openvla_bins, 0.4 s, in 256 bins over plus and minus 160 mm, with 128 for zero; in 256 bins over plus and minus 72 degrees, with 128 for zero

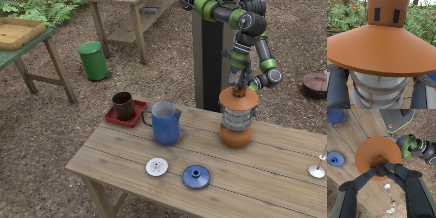R 297 -98 1108, 20 67 72, 72 -59 36, 22, tips 0 -21 146, 12 18 147, -12 18 147. L 313 -10 1193, -52 67 -53, -84 -29 46, 126, tips 0 75 145, 12 -74 146, -12 -74 147. Base. Camera 1002, -11 -74 -66

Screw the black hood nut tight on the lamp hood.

127 129 129 132 159 155 6 128 146 119 128 114 123 128 113 123 128 128 128 128 128 128 254 128 128 128 128 128 128 128 128 128 128 128 128
